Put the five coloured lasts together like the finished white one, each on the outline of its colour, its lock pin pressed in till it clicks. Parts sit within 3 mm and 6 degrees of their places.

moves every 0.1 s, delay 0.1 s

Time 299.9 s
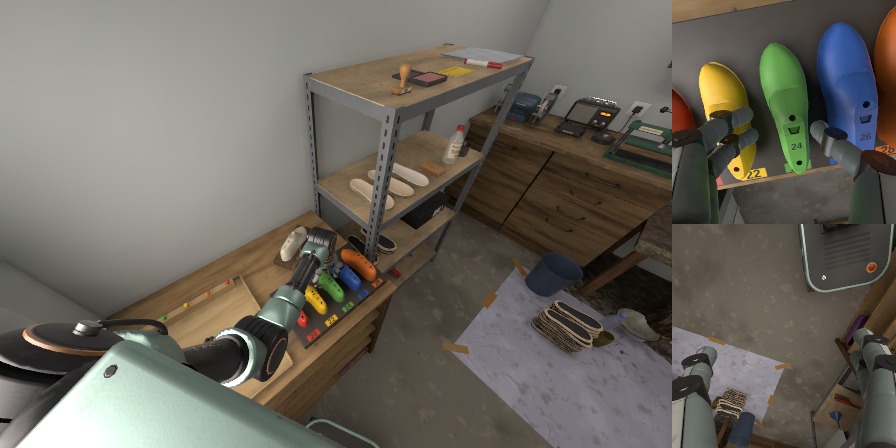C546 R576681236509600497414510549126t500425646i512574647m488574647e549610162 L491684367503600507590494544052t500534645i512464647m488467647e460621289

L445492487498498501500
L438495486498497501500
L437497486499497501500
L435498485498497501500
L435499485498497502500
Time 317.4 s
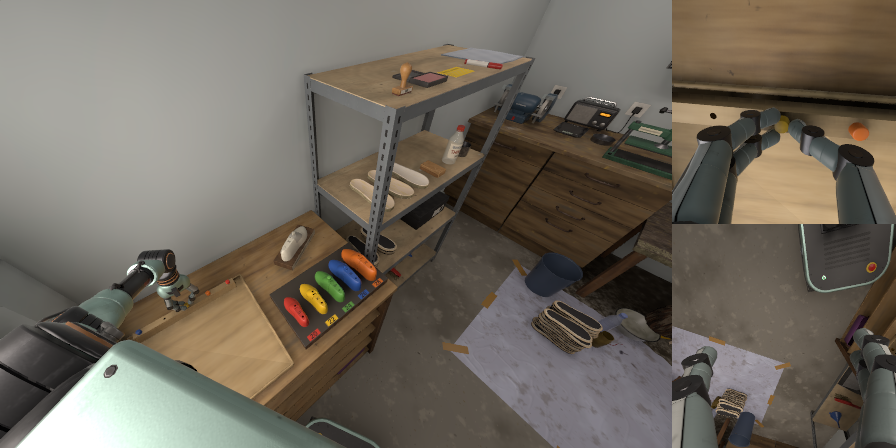C546 R577681237510600497414510549126t500425646i512574647m488574647e549610163 L368695350493600495578509562007t500513646i512489647m488489647e391600285

Lt500490495i500507496m500508496
Li500507497m500507497
L500499499i500507497
L500494499
L500487499
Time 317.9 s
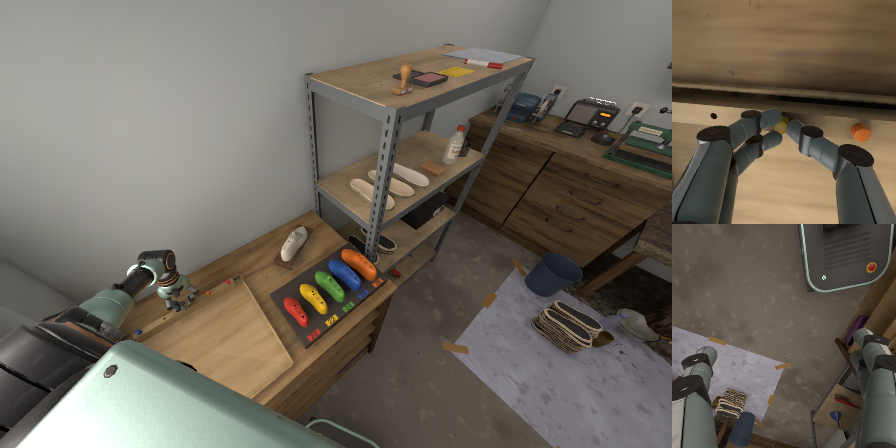C546 R577681236510600497414510549126t500425646i512574647m488574647e549610163 L368695350493600495578509562003t500511644i512490646m488491646e391600285

L501476499
L506469500
L525471501
L545478502
L559485504
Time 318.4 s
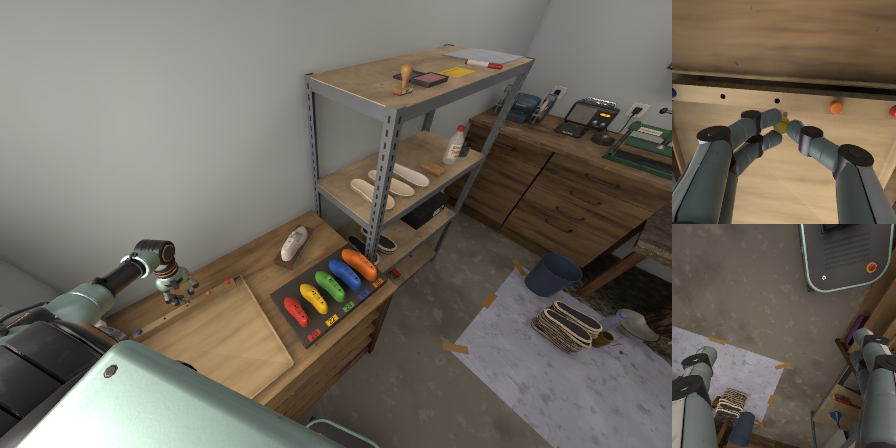C546 R577681237510599497414510549126t500425646i512574647m488574647e550610163 L377682350492600495578509562003t500511644i512490646m488491646e383593280

L566490505
L568493506
L567495505
L567495505
L567496505
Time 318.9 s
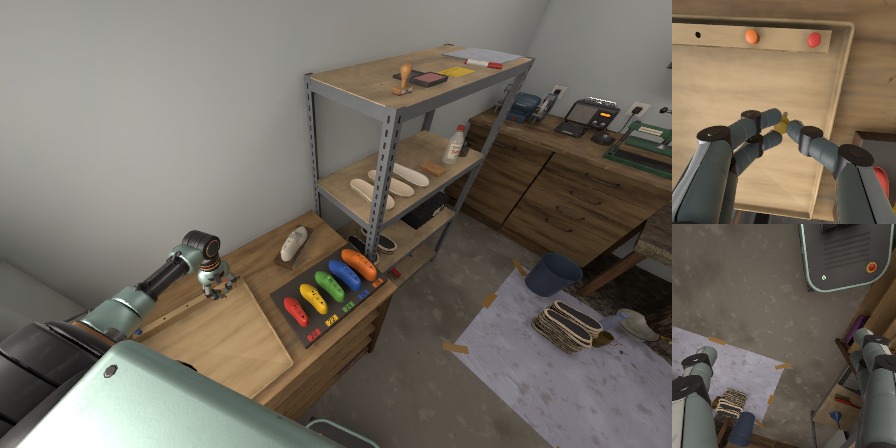C546 R577681236510599497414510549126t500425646i512574647m488574647e550610163 L412679353492600495578509562003t500511644i512490646m488491646e396607280

L567496505500499499500
L568496505
L567495505
L566496504
L566497504
